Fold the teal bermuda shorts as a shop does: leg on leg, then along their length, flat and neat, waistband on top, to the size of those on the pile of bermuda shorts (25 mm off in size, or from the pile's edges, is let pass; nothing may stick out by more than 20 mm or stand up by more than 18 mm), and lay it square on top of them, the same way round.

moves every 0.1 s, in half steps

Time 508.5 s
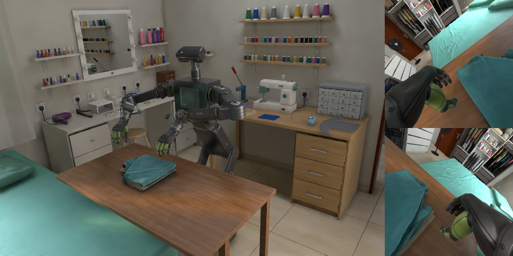C520 R386674680503599488455491411042t515518624i521575626m504575625r488575622l472578609e381636783 L454672628488599500571509570042t515481624i521425625m504424625r487425621l472423609e554618633

R486522495496472502500
R482524496496468502500
R480524494494466503500e501496506
R480526494494468503500
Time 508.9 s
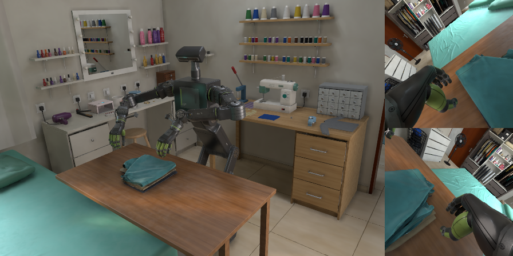C520 R383679679505599485476487404042t515518624i521575626m504575625r488575622l472578609e381636786 L454672628488599500571509570042t515481624i521425625m504424625r487425621l472423609e554618633

R482528494494468503500
R482528494494466501500
R480526494494466503500
R480526494494466503500
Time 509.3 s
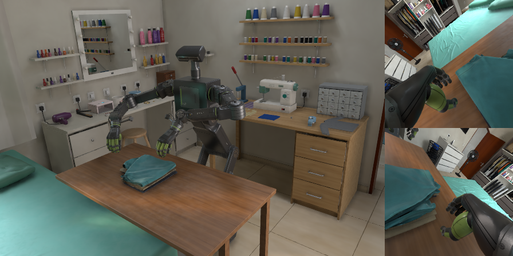C520 R378686677508598482500482402042t515518624i521575626m504575625r488575622l472578609e381638784 L454672628488599500571509570042t515481624i521425625m504424625r487425621l472423609e554617633

R482526494496466504500
R482526494496466504500
R482526494494466503500
R480526494494466503500
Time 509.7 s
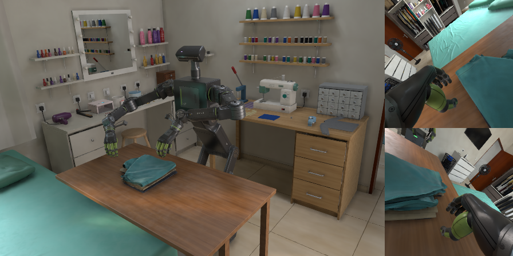C520 R374692675511598481525479406042t515518624i521575626m504575625r488575622l472578609e383643778 L454672628488599500571509570042t515481624i521425625m504424625r487425621l472423609e554617633

R482526494496466504500
R483524492496468504500
R485522492494470503500
R486518495496474504500
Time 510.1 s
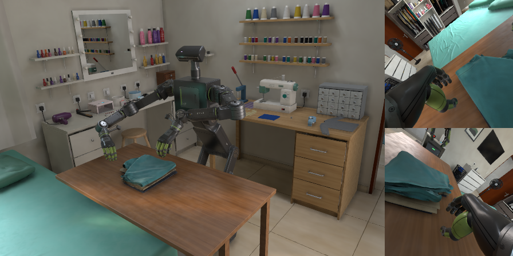C520 R370697673514597480547475415042t515518624i521575626m504575625r488575622l472578609e386647767 L454672628488599500571509570042t515481624i521425625m504424625r487425621l472423609e554617633

R490516497498478504500
R494510499498484502500
R496506500498490502500
hold
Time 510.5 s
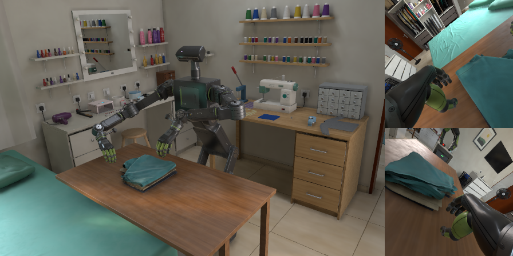C520 R368700672515597479557474422042t515518624i521575626m504575625r488575622l472578609e388646758 L454672628488599500571509570042t515481624i521425625m504424625r487425621l472423609e554617633

L502498502
hold
hold
R506494505502498500500t500488500i500512500m500512500r500512500l501511500
R512490505t500484500i500515500m500516500r500516500l500515499
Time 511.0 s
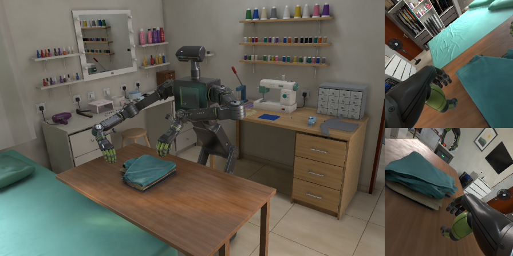C520 R368700672515597480558475422042t515518624i521575626m504575625r488576622l472578609e388646758 L454672628488599500571509570042t515481624i521425625m504424625r487425621l472423609e554617633

R519486508504496498500
R525484511506492499500
R531480509508488497500 L502498502
R537478508510486497500i500501500
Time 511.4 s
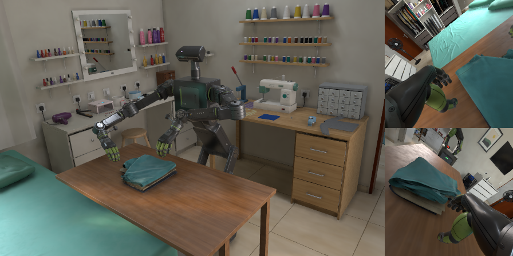C520 R373697674517597485562477425072t515503624i521590626m504591625r488591622l472593608e387645760 L454672628488599500571509570042t515481624i521425625m504424625r487425621l472423609e554617633

R540478506512486497500
R542482506512486497500e495484487
R542490502510488497500
R540496498506492499500
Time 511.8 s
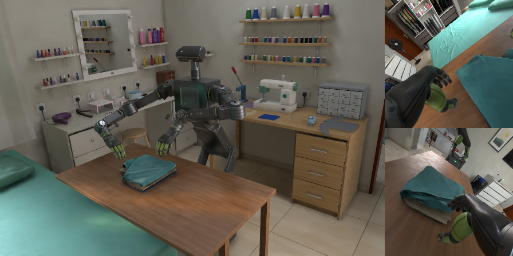C520 R382694676520598495569483430073t515502624i521590626m504591625r488591622l472593608e386643759 L454672628488599500571509570042t515481624i521425625m504424625r487425621l472423609e554617633

R543500494
R543502492
R535504493
R525506494
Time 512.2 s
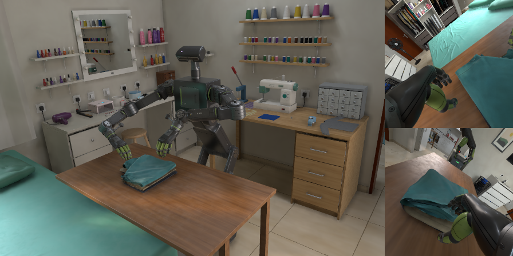C520 R390695674520598497570483430073t515502624i521591626m504591625r488591622l472593608e387644760 L454672628488599500571509570042t515481624i521425625m504424625r487425621l472423609e554617633

R512512497
R504518500
R498522504
R497524506
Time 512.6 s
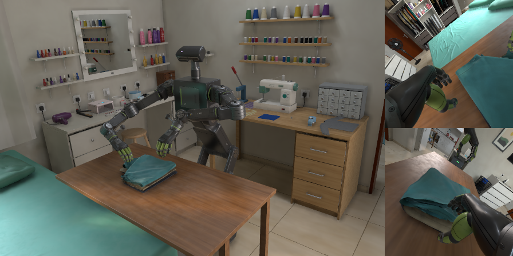C520 R391699674520598497570483430073t515502624i521591626m504591625r488591622l472593608e388646759 L454672628488599500571509570042t515481624i521425625m504424625r487425621l472423609e554617633

R497522508
R495518508
R493514507
R493512509
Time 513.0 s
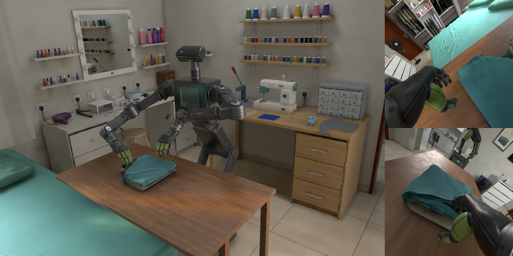C520 R390704675520598497570483431073t515502624i521591626m504591625r488591622l472593608e389648759 L454672628488599500571509570042t515481624i521425625m504424625r487425621l472423609e554617633

R493508509
R493504507
R495502506
R497502506m500499500
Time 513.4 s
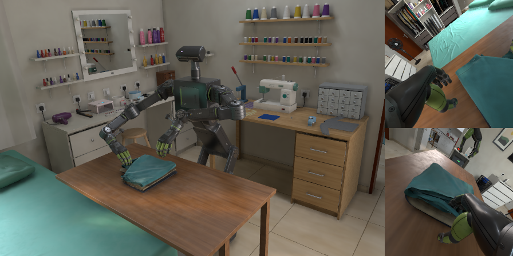C520 R389705676520598497570483431074t515502624i521591626m504592625r488591622l472593608e389649759 L454672628488599500571509570042t515481624i521425625m504424625r487425621l472423609e554617633

hold
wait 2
R500498502m500498500
R498498504
R495498506
